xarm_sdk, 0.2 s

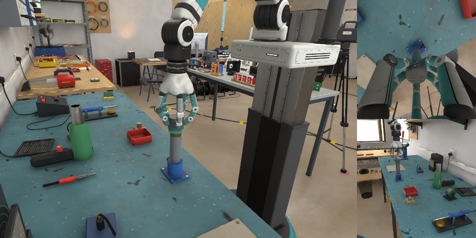R 579 160 203, 0 -1 -100, -100 -3 0, 43, tips 0 -30 146, 29 -9 146, 17 24 146, -17 24 146, -29 -10 146. Camera 878 736 468, -44 -82 -37, -89 46 2
arm.set_servo_cartesian([579.4, 160.2, 203.0, -180.0, -0.4, -88.1])
arm.set_gripper_position(233)
arm.move_thumb(0.0, -29.8, 145.9)
arm.move_index(28.5, -9.4, 146.0)
arm.move_middle(17.0, 24.3, 146.3)
arm.move_ring(-17.4, 23.8, 146.1)
arm.move_little(-28.9, -9.6, 146.1)

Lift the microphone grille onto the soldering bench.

arm.set_servo_cartesian([581.4, 159.2, 227.1, -179.9, -0.4, -88.1])
arm.set_gripper_position(151)
arm.move_thumb(0.0, -20.2, 142.5)
arm.move_index(14.0, -4.4, 139.9)
arm.move_middle(10.0, 10.4, 140.3)
arm.move_ring(-8.4, 12.8, 140.1)
arm.move_little(-14.7, -4.2, 140.7)
